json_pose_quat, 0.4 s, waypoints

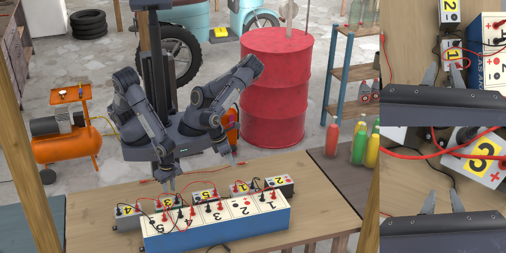R 427 -59 75, 3 -1 -100, 51 -86 2, 29. L 462 216 196, 13 38 -92, 99 -14 8, 28. Base. Camera 1856 -227 1282, -83 16 -53, 22 97 -5
{"right": {"position": [0.427, -0.059, 0.075], "rotation": [0.008, 0.964, 0.264, 0.015], "gripper": 0.029}, "left": {"position": [0.462, 0.216, 0.196], "rotation": [0.101, -0.734, -0.648, -0.178], "gripper": 0.028}, "base": [0.000, 0.000, 0.000]}

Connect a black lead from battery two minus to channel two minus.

{"right": {"position": [0.417, -0.103, 0.046], "rotation": [0.018, 0.957, 0.285, -0.046]}, "left": {"position": [0.429, 0.186, 0.170], "rotation": [0.173, -0.760, -0.580, -0.238]}}
